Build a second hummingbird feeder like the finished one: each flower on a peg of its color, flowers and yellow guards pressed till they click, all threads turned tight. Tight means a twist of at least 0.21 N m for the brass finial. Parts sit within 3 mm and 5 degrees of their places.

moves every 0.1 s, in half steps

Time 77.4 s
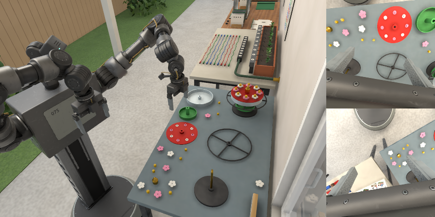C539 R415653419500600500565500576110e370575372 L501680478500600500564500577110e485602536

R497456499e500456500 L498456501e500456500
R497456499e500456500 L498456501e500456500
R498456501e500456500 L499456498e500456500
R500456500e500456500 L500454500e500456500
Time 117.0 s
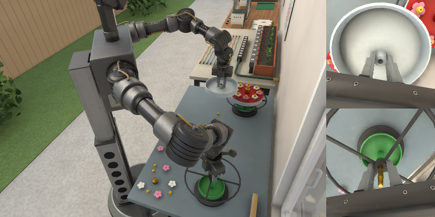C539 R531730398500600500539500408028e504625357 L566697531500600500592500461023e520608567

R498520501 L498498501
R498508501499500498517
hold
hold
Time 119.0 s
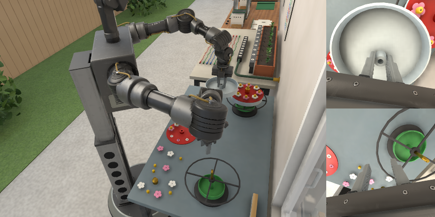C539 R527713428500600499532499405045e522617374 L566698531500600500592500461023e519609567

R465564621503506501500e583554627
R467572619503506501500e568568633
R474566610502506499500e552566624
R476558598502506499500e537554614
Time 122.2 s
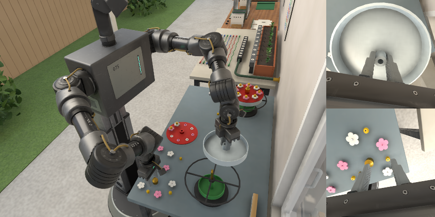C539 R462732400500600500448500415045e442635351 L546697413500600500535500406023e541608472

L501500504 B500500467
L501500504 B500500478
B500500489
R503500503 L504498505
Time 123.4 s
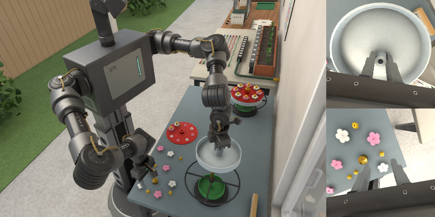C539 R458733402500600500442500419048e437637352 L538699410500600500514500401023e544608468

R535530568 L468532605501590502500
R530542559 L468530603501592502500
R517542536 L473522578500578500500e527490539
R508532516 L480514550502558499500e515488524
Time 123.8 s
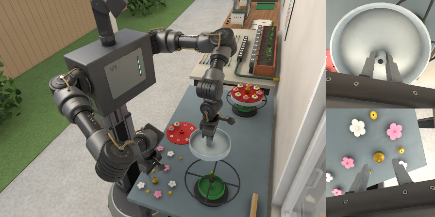C539 R464740414500600500442500419051e447644361 L532705430500600499456499410023e553607479

R501518502 L489506523502532499500e502492506
hold
R500500500 L500498500500502500500
hold
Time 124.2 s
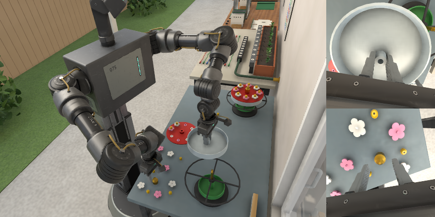C539 R464743414500600500442500419051e447646362 L531706432500600500444500417023e553605480

hold
R501518502 L500500489
R501538502500500500490 L500500472
R499556503 L500502447
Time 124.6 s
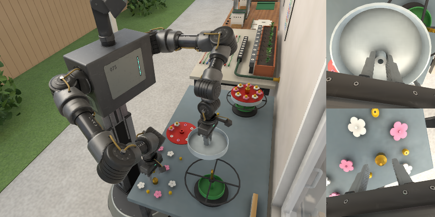C539 R464746414500600500442500419051e447649363 L531706430500600500444500417023e552606479

R500556500 L500502425
R498540501 L500502402
R500520500500500500460 L501502391
L500502394
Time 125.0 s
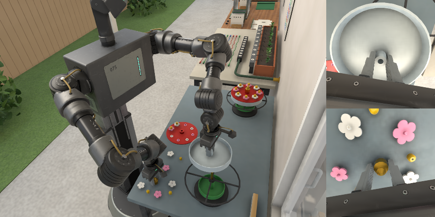C539 R464754414500600500442500419030e445655364 L532707413500600501444500417023e542609466

L501504408
L501502434
L502502459
L501506480
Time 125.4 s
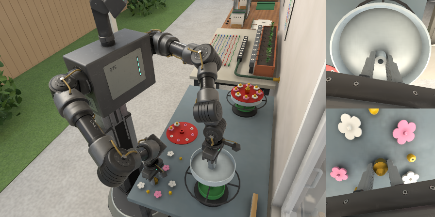C539 R464754414500600500442500419029e445655364 L532708399500600500444500417023e531613456

R500500500 L502510493
R500490500e506488498 L500518500
R502476499e507480495 L500522500
R514454491e512460491 L500530500
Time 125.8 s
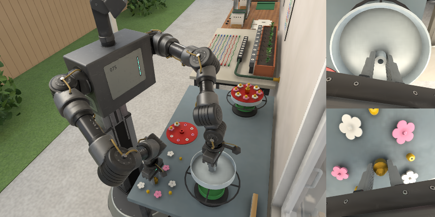C539 R464752414500600500442500419029e446653364 L532711398500600500444500417023e529616455

R527440482e512446487 L500534500
R545440471 L500524500
R553452466 L501510502
R548468470
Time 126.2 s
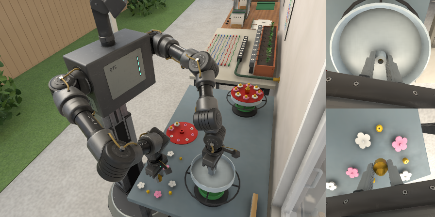C539 R470743410500600500442500419029e448643362 L532716398500600500444500417023e529619454

R533480479 L500500500
hold
R506496498
R500500500
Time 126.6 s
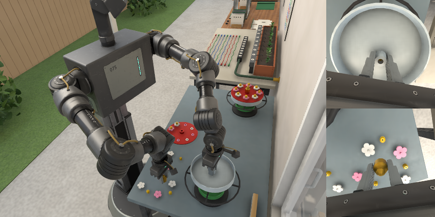C539 R476739407500600500442500419029e449640361 L532716398500600500444500417023e529620454

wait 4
R497500499 L499498498
hold
hold
hold
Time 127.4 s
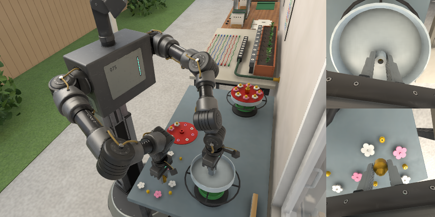C539 R476739406500600500442500419029e448641361 L532716398500600500444500417023e528620454

L499508498
L499520498
L499540498
R500500500 L501550497
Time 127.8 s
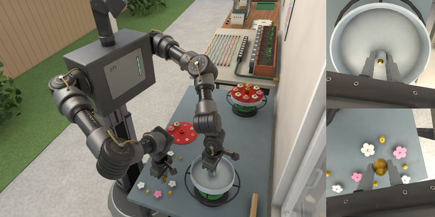C539 R476739406500600500442500419029e448641361 L531720398500600500444500417023e528622453

L502546499
L501534497
L501516497
L501506497500500500517
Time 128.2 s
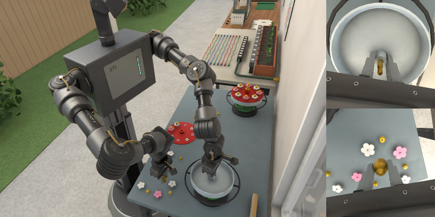C539 R476739407500600500442500419029e448641361 L531727398500600500444500417023e526628453

hold
hold
hold
L499498503
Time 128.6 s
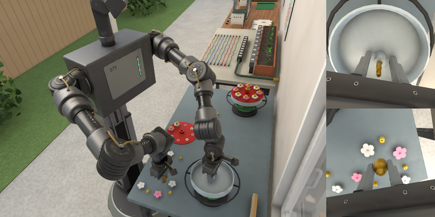C539 R476740406500600500442500419029e448641361 L532727397500600500444500417040e526628452

L499486503
L501468502
L500438500
L499412503500496500500
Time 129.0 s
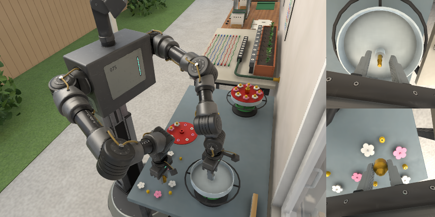C539 R476739406500600500442500419029e448641361 L532719397500600500444500417040e527624453

L494402519500490500500
L485410542500482500500
L476454579500474500500
L470498609501466502500
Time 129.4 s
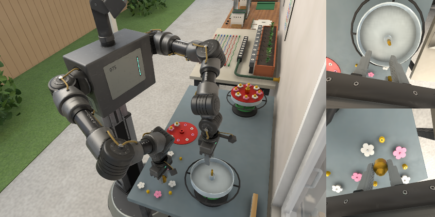C539 R476739406500600500442500419029e448641361 L529705405501600500453500412040e537611461

L466530629501460502500
L467538631501458502504
L464542630501458502500
L463546631503458501506
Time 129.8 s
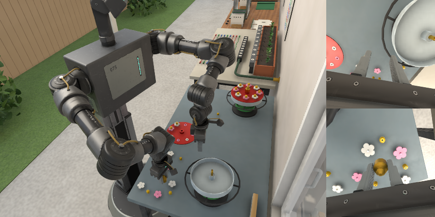C539 R476739406500600500442500419029e448641361 L522712433500600499482499402046e552616477

L464548628503458501500
L467548625501460502500
L465550626501460502500
L465550626502460499500
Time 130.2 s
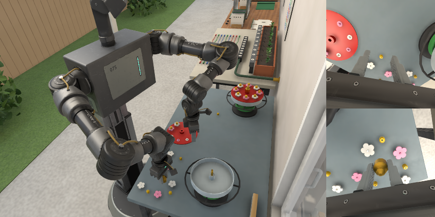C539 R476739406500600500442500419029e448641361 L515722457500600499510499401046e559626489

L465552626502458499500
L466554623502458499500e512562545
L465558621501460502500e507566549
L467560619501462502500
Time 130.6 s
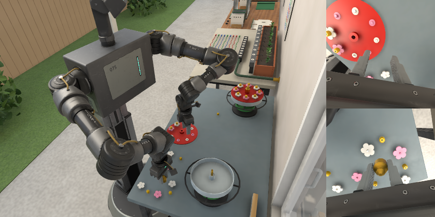C539 R476739406500600500442500419029e448641361 L508733481500600500537500407046e562639498

L470560609501466502500
L475554590500474500500
L482546562502484499500
L491534533502492499500
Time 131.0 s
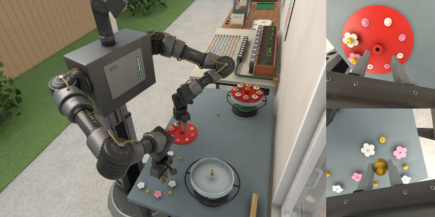C539 R476739407500600500442500419029e448641361 L504743497500600500552500414046e561653509

L496520512
hold
L500500500
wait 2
L498514501
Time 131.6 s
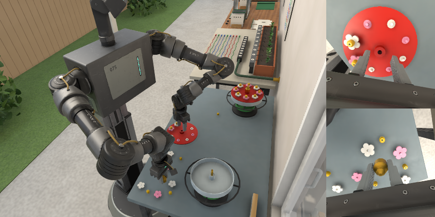C539 R476739406500600500442500419029e448641361 L504745498500600500552500415046e561655511

L498530501500500500491
L496542501
L498542501
L498530501
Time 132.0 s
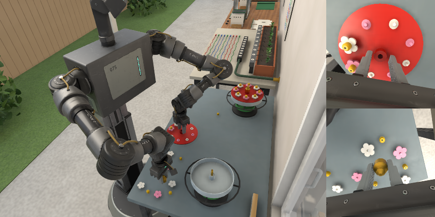C539 R476739406500600500442500419029e448641361 L503751498500600500552500415037e559661515

L500516500498500501463
hold
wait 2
L500500500
L500494500
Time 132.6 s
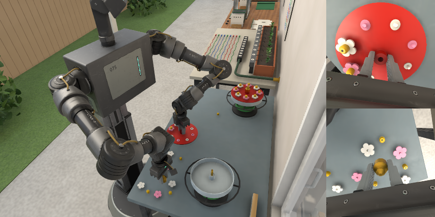C539 R476739406500600500442500419029e448641361 L503753498499600500552500415027e559662517

L500488500
L501476496
L502464487502506499500
L506456470502520499500
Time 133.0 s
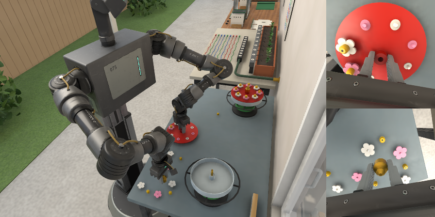C539 R476739407500600500442500419029e448641361 L503749497500600500551500414027e560659514

L511452454500536500500
L516452439500560500500e505444443
L518452432500578500500e502440442
L518454427500592500500e500440447
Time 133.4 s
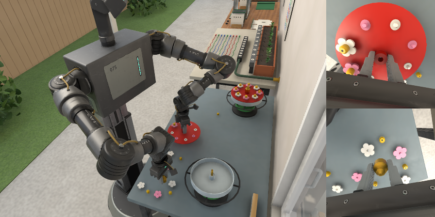C539 R476739406500600500442500419029e448641361 L506740487500600500517500401027e561649503

L517452425500600500500e498444454
L517454425498602501500e496446461
L517454425498604501500e495446463
L517456425498604501500e493446464
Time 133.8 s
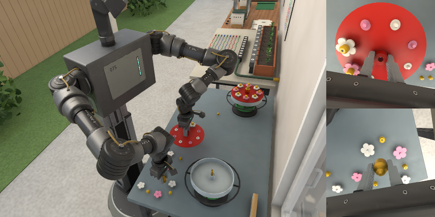C539 R476739406500600500442500419029e448641361 L510731472500600500450500414027e561638495

L517456425499602498500
L519458423497604499500
L519458423498604501500
L519458423500604500500
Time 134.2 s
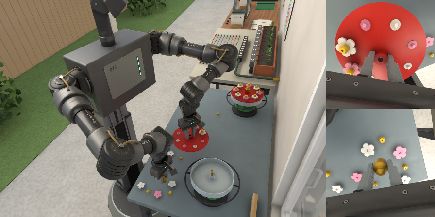C539 R476739406500600500442500419029e448641361 L513724459500600500409500459027e559628488

L519458425500602500500e482448462
L519458423500604500500e482446462
L517458424498604501500e479450467
L516460428497600499500e478456468
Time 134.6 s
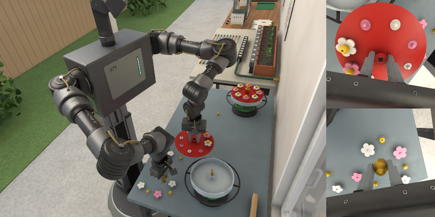C539 R476739406500600500442500419029e448640361 L517715442500600500407499536027e555618481

L515466435497596499500e476458468
L514470446500580500500
L512476457500562500500
L507484472500538500500
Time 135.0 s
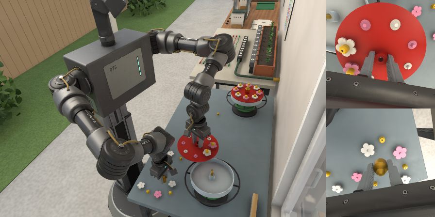C539 R476739406500600500442500419029e448641361 L520709431500600500440500580027e550611475

L505490483497520499500
L502494493
L501496497500502500500
L500498500
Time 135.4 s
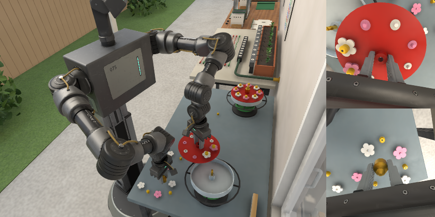C539 R476739406500600500442500419029e448641361 L520708428500600499448501585027e550610474

hold
hold
L505500485
L513500465
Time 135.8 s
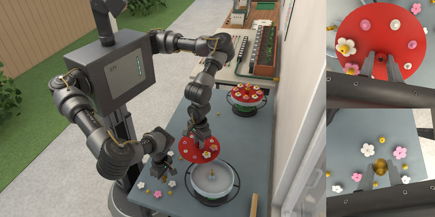C539 R476739406500600500442500419029e448641361 L521708427500600500448500585027e549610474

L522502432
L531504405
L538504388
L538504388
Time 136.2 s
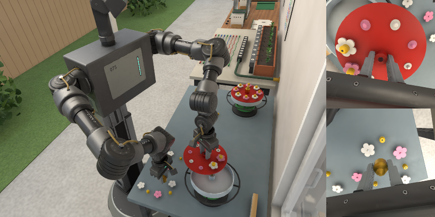C539 R476739406500600500442500419029e448641361 L527708411499600501448499585027e541612464

L529500411
L517500443
L509504473
L504512492
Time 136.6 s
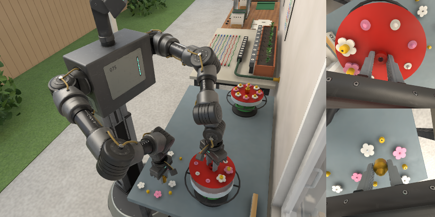C539 R476739406500600500442500419029e448641361 L531709398500600500448500585027e530616455

L503518501
L501524502
L500530500
L498534501
